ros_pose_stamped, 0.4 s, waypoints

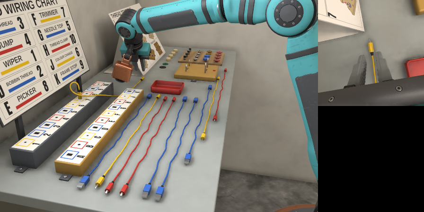R 813 -323 67, 3 -50 -87, -100 -7 0, 20. Base. Camera 359 843 455, 28 -87 -41, -95 -31 0
pose: {position: {x: 0.8134, y: -0.3229, z: 0.0673}, orientation: {x: 0.706, y: -0.658, z: 0.190, w: 0.177}}
gripper: {position: 0.0201}
base: {forward: 0.0000, left: 0.0000, turn_left: 0.000}

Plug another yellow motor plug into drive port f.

pose: {position: {x: 0.8135, y: -0.3210, z: 0.0633}, orientation: {x: 0.715, y: -0.649, z: 0.191, w: 0.175}}
base: {forward: 0.0001, left: 0.0000, turn_left: 0.000}
